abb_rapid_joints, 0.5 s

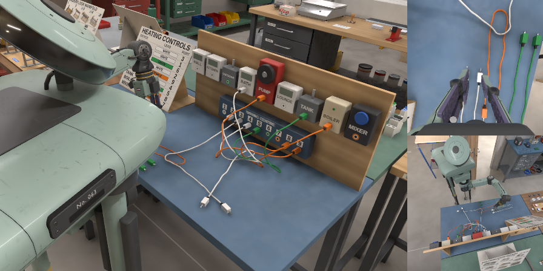R joints -71 101 76 88 -117 -102 74, 691 172 929, -7 -26 -96, -99 14 3, 26. Torso joints 571. Base. Camera -258 -466 1558, 78 35 -52, 44 -90 5
MoveAbsJ [-71.5,101.4,75.6,88.5,-117.4,-102.4,74.0], vmax, fine, tool0;
g_MoveTo 26.1;
Set_torso [571.3];
Set_base [0.0,0.0,0.0];

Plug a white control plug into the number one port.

MoveAbsJ [-74.6,100.9,78.3,90.9,-116.7,-100.0,83.2], vmax, fine, tool0;
